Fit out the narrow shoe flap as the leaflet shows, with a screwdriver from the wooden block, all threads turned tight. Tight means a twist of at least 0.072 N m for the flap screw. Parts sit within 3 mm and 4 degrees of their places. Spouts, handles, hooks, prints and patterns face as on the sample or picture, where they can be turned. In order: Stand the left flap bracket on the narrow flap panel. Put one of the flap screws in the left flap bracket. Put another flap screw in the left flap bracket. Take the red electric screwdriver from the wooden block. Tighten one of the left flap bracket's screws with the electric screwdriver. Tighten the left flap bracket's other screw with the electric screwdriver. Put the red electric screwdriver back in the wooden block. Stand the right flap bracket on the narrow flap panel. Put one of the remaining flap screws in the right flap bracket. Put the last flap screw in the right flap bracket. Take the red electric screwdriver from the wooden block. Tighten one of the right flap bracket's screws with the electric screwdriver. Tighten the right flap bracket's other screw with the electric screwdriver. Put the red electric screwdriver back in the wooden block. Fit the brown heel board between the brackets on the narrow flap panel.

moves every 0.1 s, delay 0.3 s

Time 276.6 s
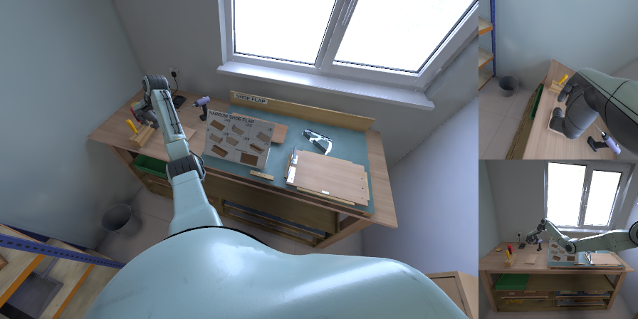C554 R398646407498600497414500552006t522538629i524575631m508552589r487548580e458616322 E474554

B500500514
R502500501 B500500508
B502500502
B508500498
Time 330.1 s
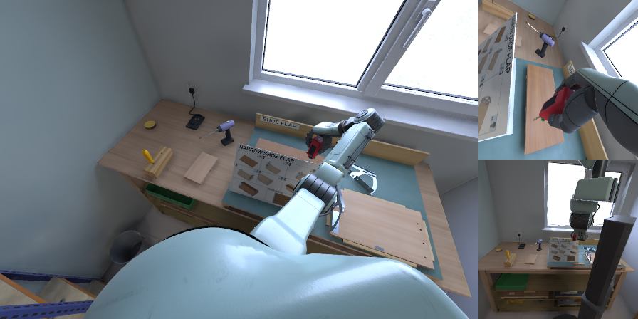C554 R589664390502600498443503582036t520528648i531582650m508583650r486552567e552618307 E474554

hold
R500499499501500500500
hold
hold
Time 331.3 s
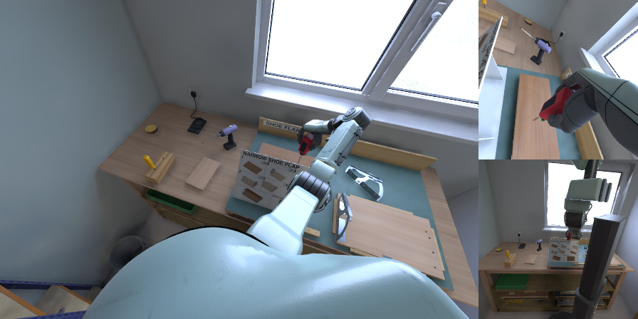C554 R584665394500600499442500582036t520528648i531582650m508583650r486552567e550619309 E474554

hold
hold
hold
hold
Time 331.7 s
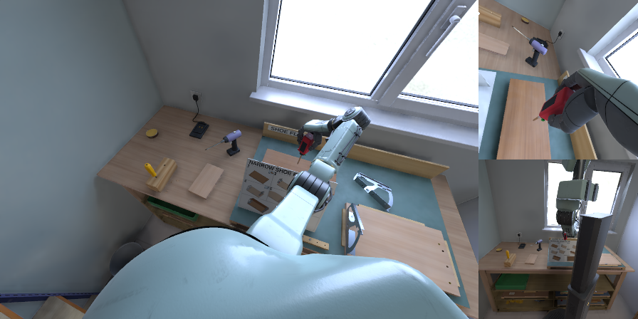C554 R584665394500600499442501582036t520528648i531582650m508583650r486552567e551619307 E474554

hold
hold
hold
hold
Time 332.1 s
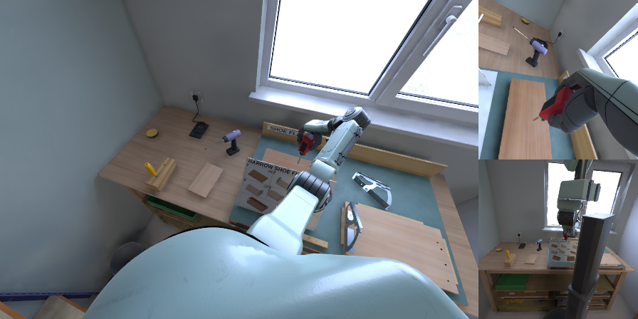C554 R584665394500600499442501582036t520528648i531582650m508583650r486552567e550619307 E474554

hold
E496500
E476502
E447504
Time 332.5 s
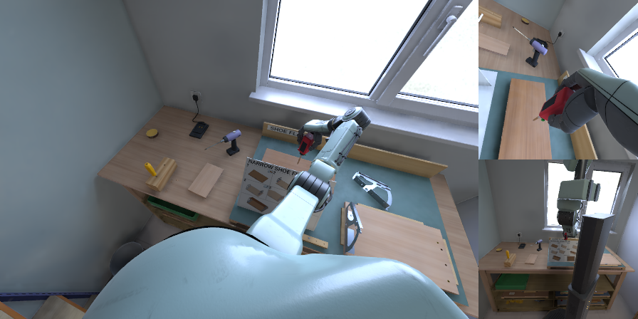C554 R583665394500600499442500582036t520528648i531582650m508583650r486552567e550619308 E474554

E420506
E411506
E425505
E454503
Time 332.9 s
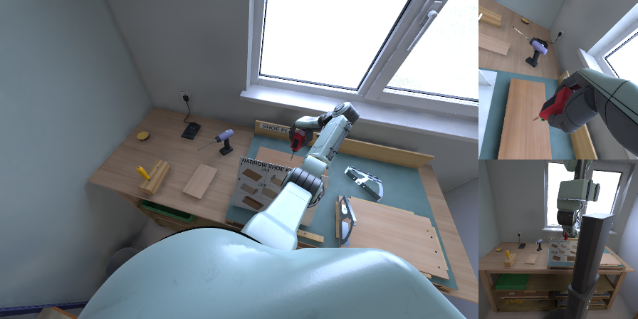C554 R561665404500600499432500573036t520528648i531582650m508583650r486552567e540619314 E466554

hold
hold
hold
hold
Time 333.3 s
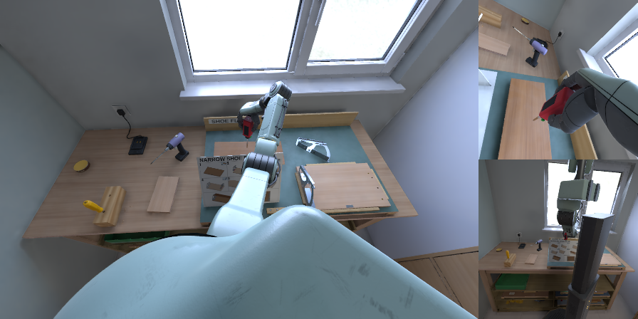C555 R507664414500600499413500550036t520528648i531582650m508583650r486552567e514618322 E449555

hold
hold
R489496502501499500500
R478494505501498500500
R466491507502497501500
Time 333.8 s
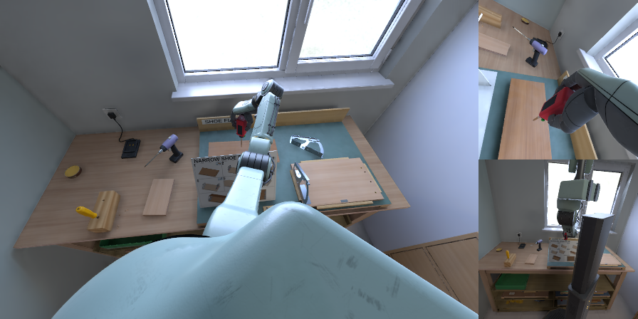C555 R505664415500600499412500548036t520528648i531582650m508583650r486552567e512618322 E448555

R457489510503497501500
R452488511504497500500
R450487512505496500500
R450486511506496501500
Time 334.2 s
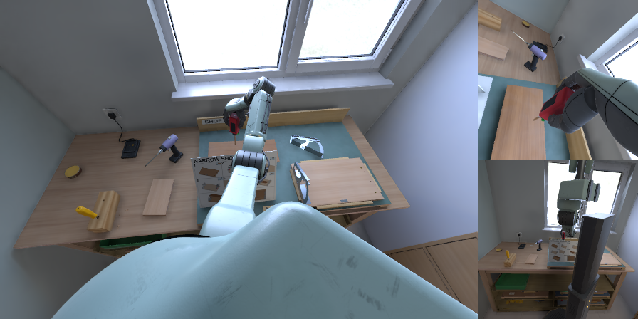C555 R491661418499600502411498545036t520528648i531582650m508583650r486552567e506618324 E448555

R450485511506497501500
R450485510506497501500
R449484508507497501500
R449486506507497501500
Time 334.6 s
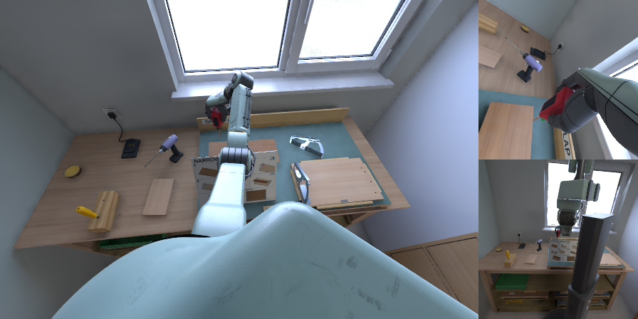C555 R468656424499599510408495540036t520528648i531582650m508583650r486552567e495616327 E448555

R449487504506497501500
R449488501505497502500
R448488498505496502500
R448490494505496501500
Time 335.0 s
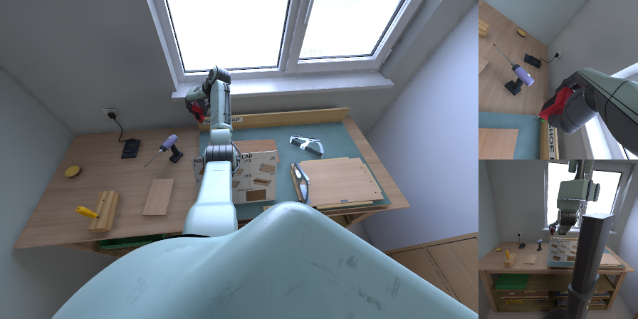C555 R445650428497598519407490535036t520528648i531582650m508583650r486552567e484614327 E448555

R448492491504496501500t502537488i497481495m499481492
R449496486502496501500
R450497483501496501500
R451500479500495500500
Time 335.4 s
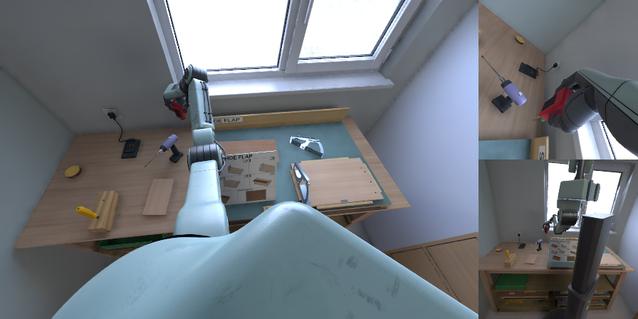C555 R422646426494597525405487528036t520528648i531582650m508583650r486552567e472614326 E448555

R452501477500495500500
R454504474499496500500
R456506471498496500500
R458507468497495499500
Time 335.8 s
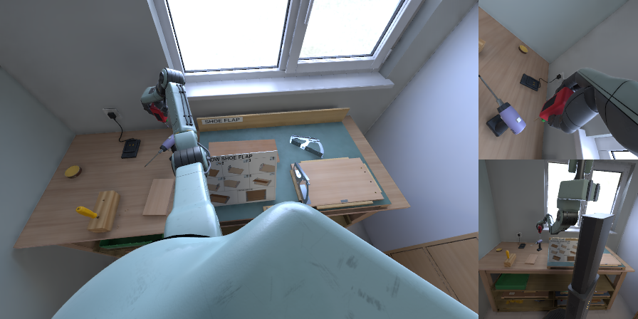C555 R399646418492596525403487521036t519527648i530581650m508583649r486552567e462614323 E448555

R459508467497495499500
R461509466497495499500
R463509464496496499500
R464510463496496499500
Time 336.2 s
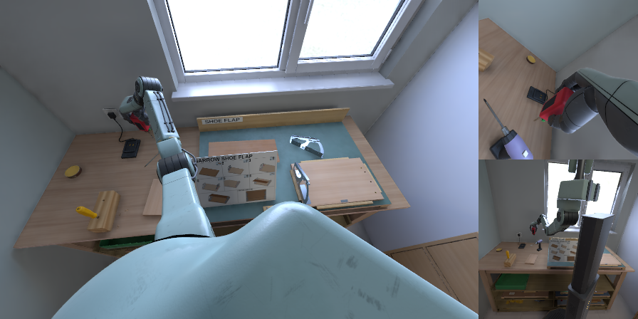C555 R380650404492597521402489515036t519527648i530581650m508583649r486552567e452616317 E448555

R465511461496495498500
R467511460496496498500
R468511460496496498500
R469511459496496499500
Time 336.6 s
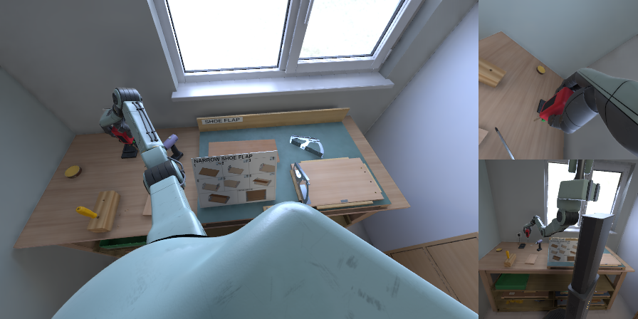C555 R363655387494599515401492509036t519527648i530581650m508583649r486552567e444618311 E448555

R470511458496496499500
R472512457496496498500
R472512457496496498500
R472511457496496498500
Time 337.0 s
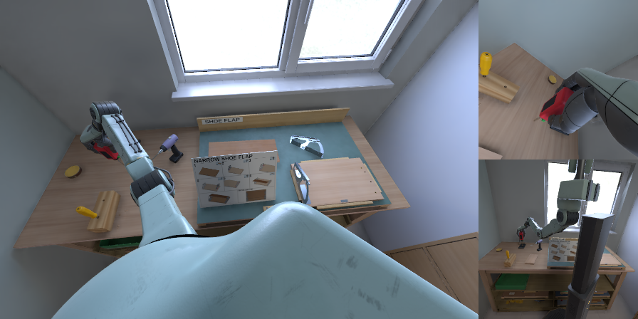C555 R349661369496600508400495503036t519527648i530581650m508583649r486552567e436621304 E448555

R473511457497496499500
R476510460497497499500
R479508465498498499500
R484505474499498500500
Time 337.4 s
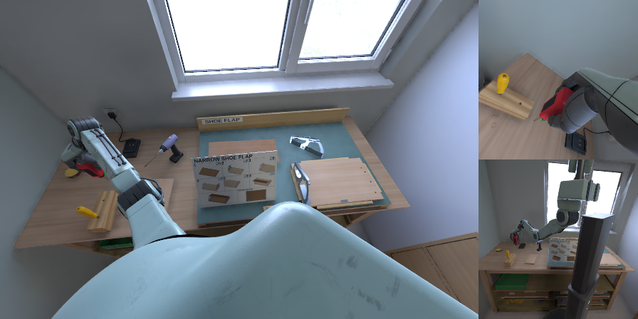C555 R336667350498600503400498497036t519527648i530581650m508583649r486552567e430623296 E448555

R490504482
R496501492
hold
R501498500499500500500
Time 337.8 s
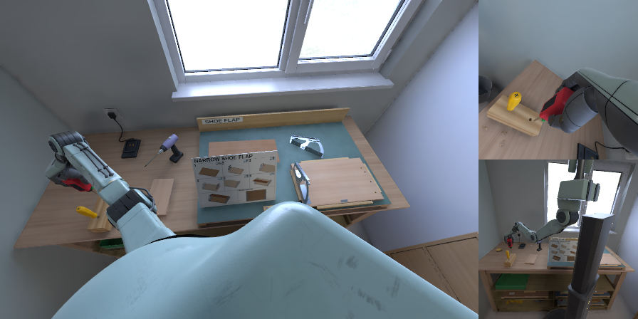C555 R329670338499600501400499494036t519527648i530581650m508583649r486552567e426624291 E448555

hold
hold
R500499500
hold
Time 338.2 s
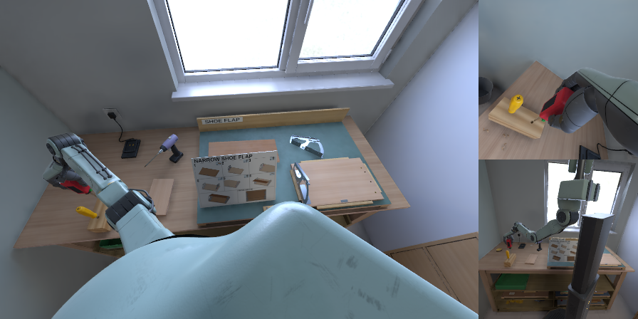C555 R329670337499600500400499494036t519527648i530581650m508583649r486552567e426623290 E448555

hold
R501503500
R502508500500501501500
R502512499
R501511499t504538487
R500511500
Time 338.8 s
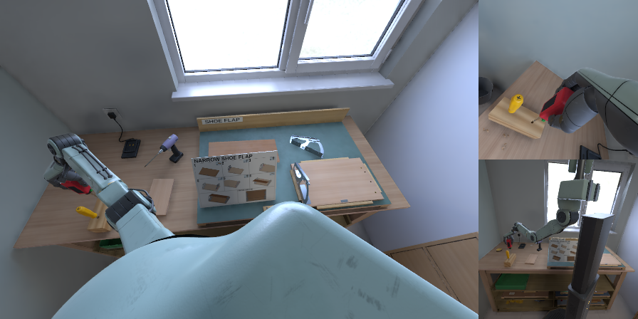C555 R329673337499600500400499495036t519527648i530581650m508583649r486552567e427624290 E448555

R500512500
R500514500
R500516500
R501517499
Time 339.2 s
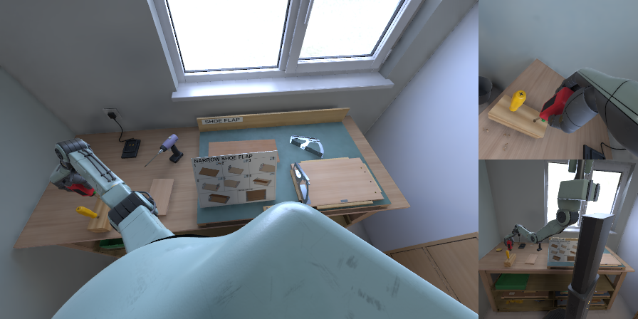C555 R329679337499600500400499495036t519527648i530581650m508583649r486552567e427625290 E448555

R501517499
R500516500
R500512500
R500506500
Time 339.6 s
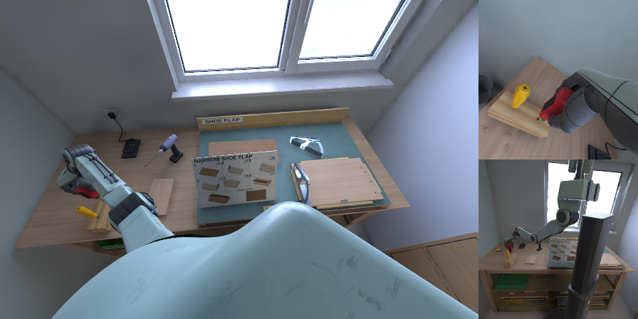C555 R329687337499600500400499495036t519527648i530581650m508583649r486552567e427625290 E448555

hold
hold
R501499500t503529492i499486496m499486495
Rt501510498i500495499m500495498
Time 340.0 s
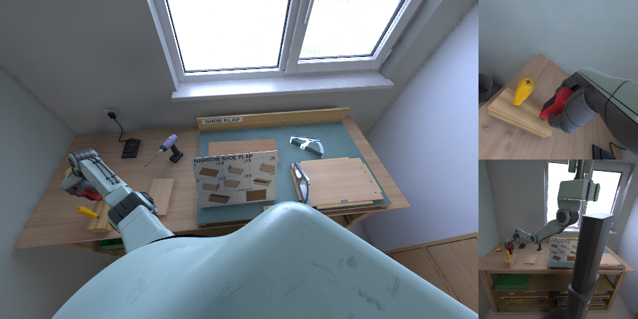C555 R329691337499600500400499495036t519527648i530581650m508583649r486552567e427625290 E448555

Rt500499500i500501500m500501500
hold
Ri500501500m500501500
Rt500500499i500501500
Rt500498500i500503500m500503500
Rt500495500i500507500m500507500r500498503
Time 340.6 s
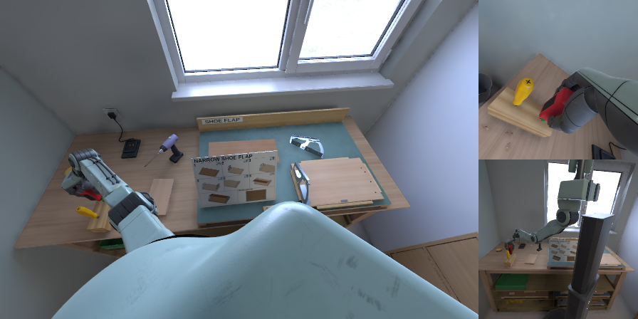C555 R329690337499600500400499495040t519525649i531584650m508585650r486552567e427625290 E448555

Rt500492500i500509500m500510500r500497507
Rt500491500i500510500m500511500r500497508
Rt500491500i500510500m500511500r500498508
Ri500508500m500507500r500499506
Rm500503500
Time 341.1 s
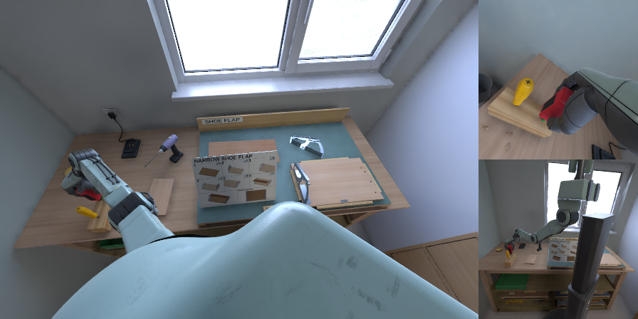C555 R329690337499600500400499495054t519519648i531591650m508593650r487549572e427625290 E448555

hold
hold
hold
hold
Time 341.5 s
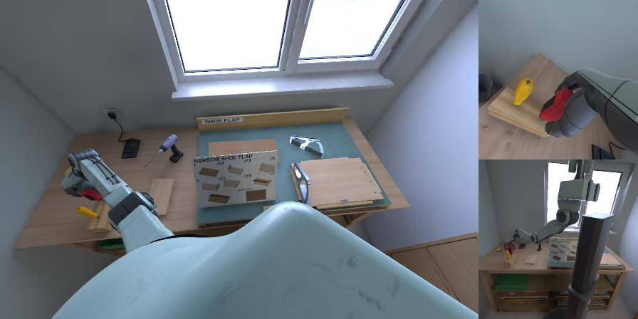C555 R329690337499600500400499495070t519511648i531601650m508601650r487548579e427625290 E448555

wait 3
R500490500
R500480500
R500476500
R500476499
R500475500
R500474500
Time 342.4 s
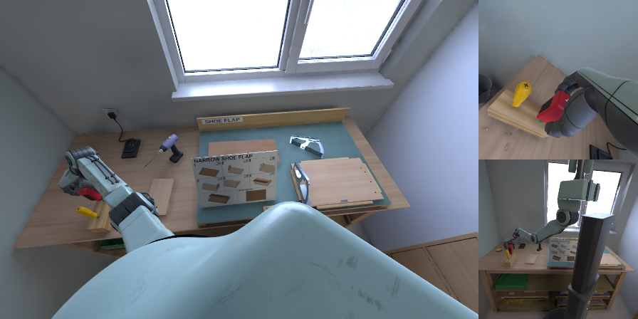C555 R329685337498600500400498495070t519511648i531601650m508601650r487548579e427626290 E448555

R500474500499500500500
R500474500
R501475502499502499500
R502475505499505499500
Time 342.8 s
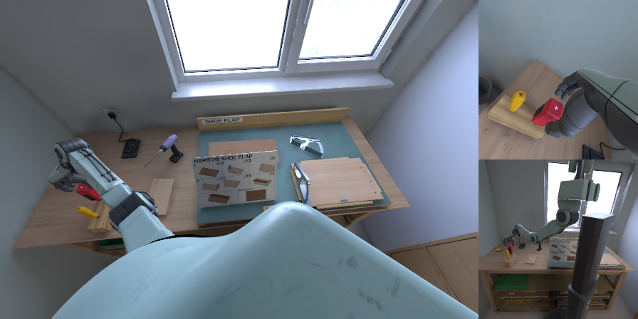C555 R329673337498600500400498495070t519511648i531601650m508601650r487548579e427625290 E448555

R507474514498510499500
R514473524497514498500
R518471531497516498500
R520470533497517498500
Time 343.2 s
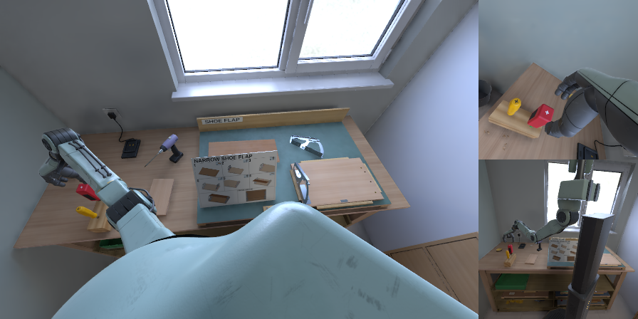C555 R330662338499600499400499501070t519511648i531601650m508601650r487548579e426623292 E448555

R519472530498516499500
R517477526498514499500
R512483518499510499500
R508488512500506499500
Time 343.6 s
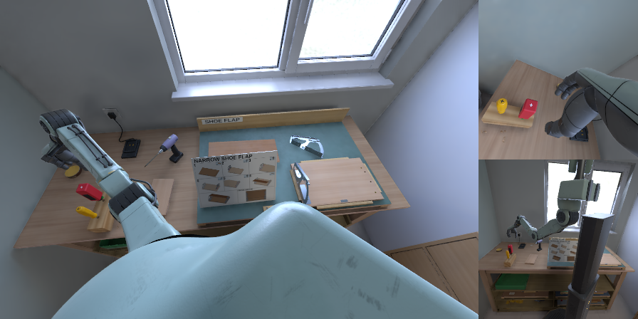C555 R338649352500600494403502526070t519511648i531601650m508601650r487548579e428620297 E448555

R504495506500503499500
hold
R500500500
hold
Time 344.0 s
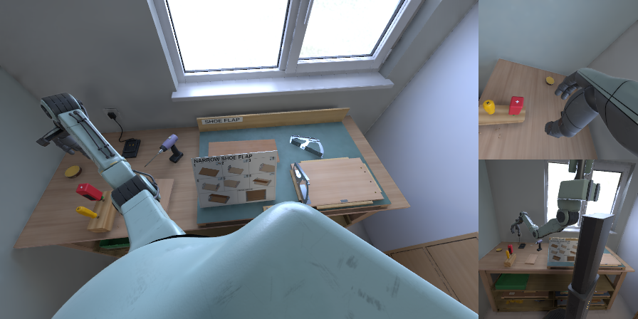C555 R343642359500600492408503539070t519511648i531601650m508601650r487548579e429617300 E448555

B499500501
B494500506
B485500517
B474499529
R502497495 B464499540
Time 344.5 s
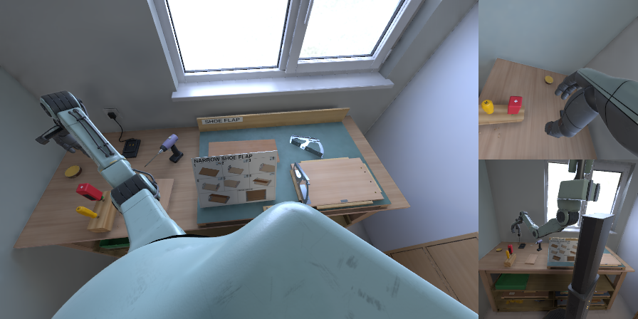C555 R343642359501600492408504539070t519511648i531601650m508601650r487548579e429617299 E448555

R501496494 B456498547
B451498554
R501499498 B448497558
B447497559
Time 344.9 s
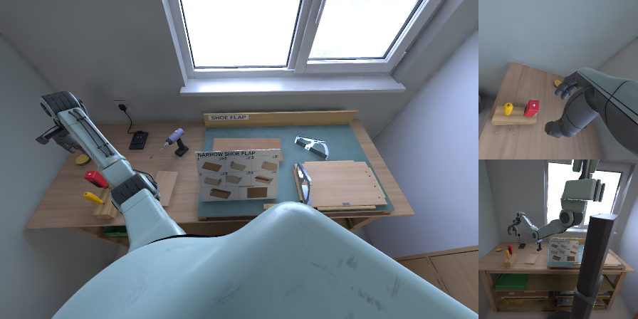C555 R343642359501600492408504539070t519511648i531601650m508601650r487548579e430617297 E448555

B447497556
B451498552
B457498547
R500501502 B464498540
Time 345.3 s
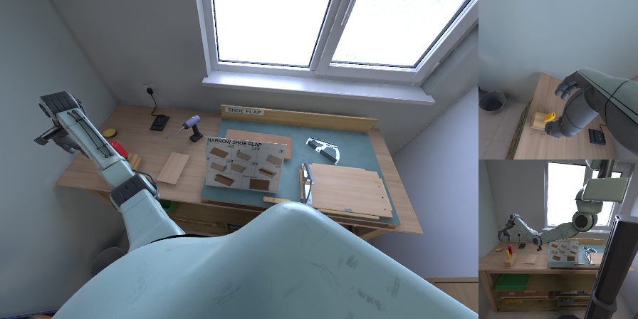C555 R343642358501600492408504539070t519511648i531601650m508601650r487548579e430617297 E448555

B473499529
R499502504 B484499516
R500502505 B493500505
B494500494
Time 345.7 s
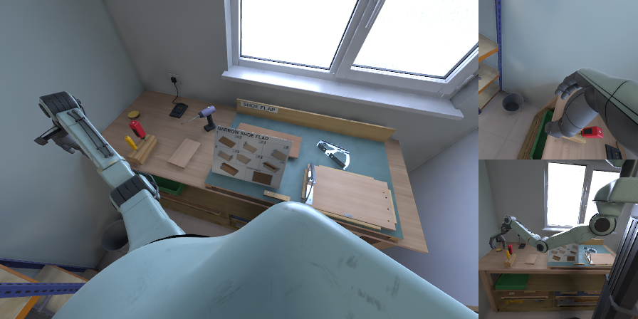C555 R342642359501600493408503539070t519511648i531601650m508601650r487548579e428617300 E448555

B487500483
B476500471
R505495498 B467501460
R507494498 B461501450
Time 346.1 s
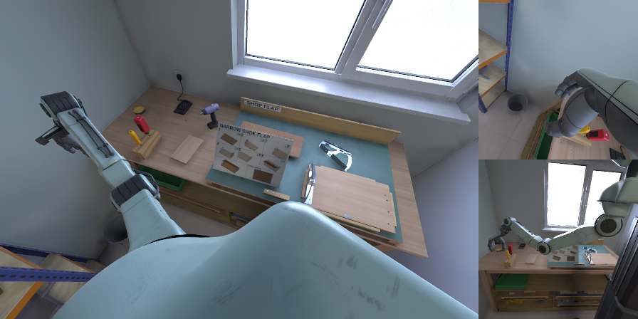C556 R343643359501600492408504539070t519511648i531601650m508601650r487548579e431617299 E448555

R505497500 B456502445
B452502441
B450503439
B451503439
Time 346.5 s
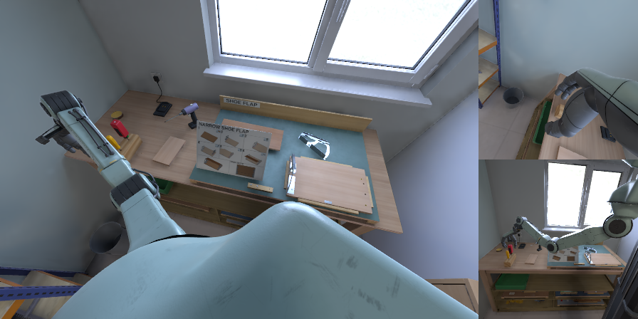C555 R343642359501600492408504539070t519511648i531601650m508601650r487548579e432617301 E448555

R502498499 B454503443
B458502449
R498501500 B463502456
B470501465
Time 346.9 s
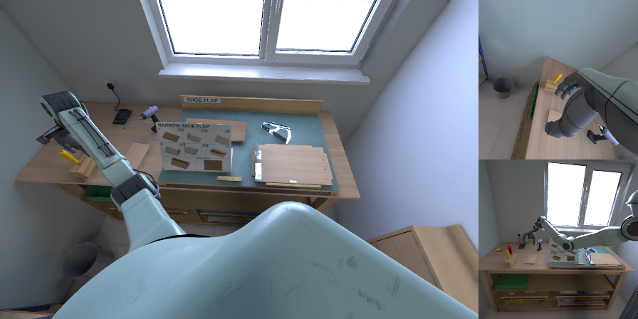C555 R343642359501600492408504539070t519511648i531601650m508601650r487548579e432617301 E448555

B479501475
R497501499 B489501486
R497502500 B497500494
B504500493
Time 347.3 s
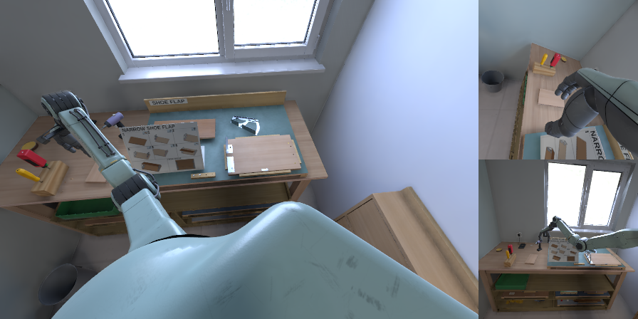C555 R343642359500600492408503539070t519511648i531601650m508601650r487548579e430617301 E448555

B509500484
R499501501 B512500473
R501500502 B516500464
B519500456
